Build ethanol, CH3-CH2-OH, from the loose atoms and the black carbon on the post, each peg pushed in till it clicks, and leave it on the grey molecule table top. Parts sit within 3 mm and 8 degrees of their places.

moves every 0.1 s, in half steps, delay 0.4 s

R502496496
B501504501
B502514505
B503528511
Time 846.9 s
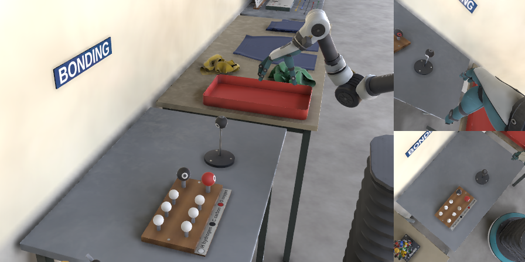C528 R573643603500600500405500532096t515488623i521606624m504606625r487607622l472604602e644654611

B504542516
B506552519
B507558520
B507560521
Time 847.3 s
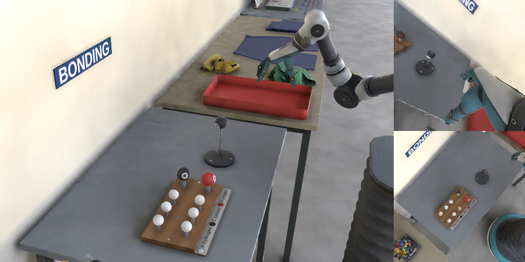C528 R571643600500600499405500531096t515488623i521606624m504606625r487607622l472604602e642654609

B506558521
B505553520
B504545517
B504534513
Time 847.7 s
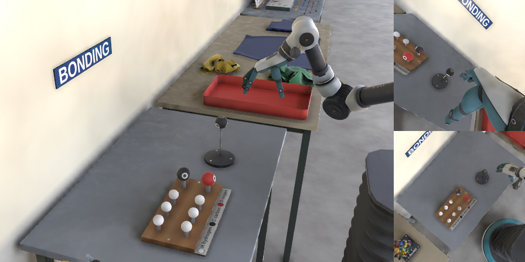C528 R555642570500600500403500525096t515488623i521606624m504606625r487607622l472604602e626655586

B502520508
hold
hold
B500500500
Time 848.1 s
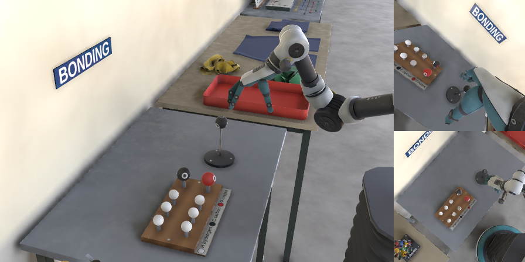C528 R543642544500600500402500520096t515488623i521606624m504606625r487607622l472604602e613654564

hold
Ri501500500r500487501l500497502
Ri502500500m501500500r500460494l502476507
Ri502500500m502500500r502440468l506444494
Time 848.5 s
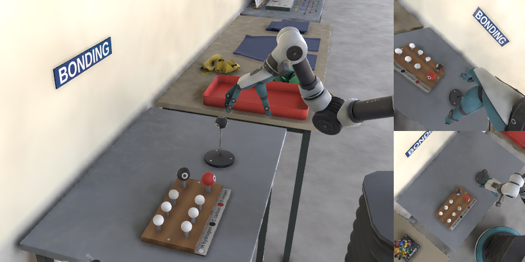C528 R542643541500600500402500519096t515488623i521606624m504606625r487607622l472604602e611654558

Rm502500500r503451451l507440465
Rr502478455l504465454
Rr501496477l501493468
hold
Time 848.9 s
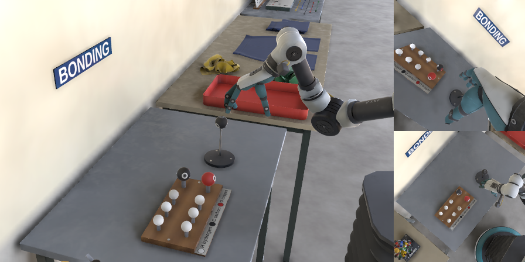C528 R541642539500600500402500519096t515488623i523605624m505606625r487575619l473587609e610654557

Rt500502501i500497501m500498500r500500497l501501495
R500500500494504500500t500512501i500485501m500488500
R500506504483510499500t500511501m500488500
R501510509473514497500t500513500i501489500m500488500l500500499
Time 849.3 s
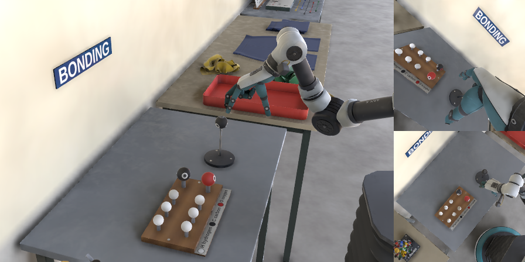C528 R541643540500600500402500519096t515488623i523606624m506606625r490540568l478539563e610654557

R500510511469516496500t500512500i501490500m500488500
R499508508467516495500t500506500i500496500m500489500
R500506506467518497500t500507500i500496500m500495500
R502504505467518495500t500503500i500499500
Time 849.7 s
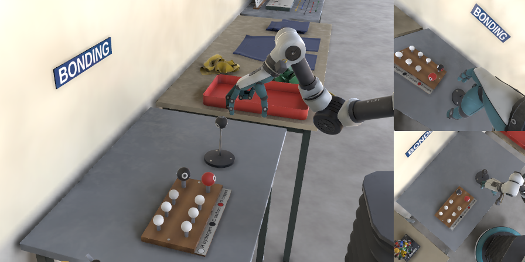C528 R541644540501600491403503523079t515499624i523591626m506595625r490540566l479539560e611654559

R502504505469518496500t501517499i499492500m500494499r500501498l500500499
R500502504469518496500t500503500i500499500m500498500r500501500l501500500
R503500503467518495500t500498500r500500501
R503500503467518495500t499493500
